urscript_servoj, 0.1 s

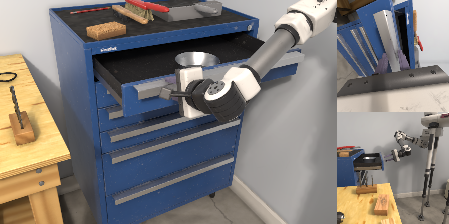R joints -37 111 -114 115 -150 91 31, 409 590 253, 69 67 -29, 21 21 96, 28. Torso joints 561. Camera -328 404 628, 83 22 -51, 27 -96 3
servoj([-0.6416, 1.9287, -1.9850, 2.0087, -2.6099, 1.5810, 0.5392])
rq_move(190)
set_torso([0.561])

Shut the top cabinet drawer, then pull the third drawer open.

servoj([-0.6298, 1.9085, -1.9992, 1.8723, -2.6287, 1.4545, 0.4812])
rq_move(255)
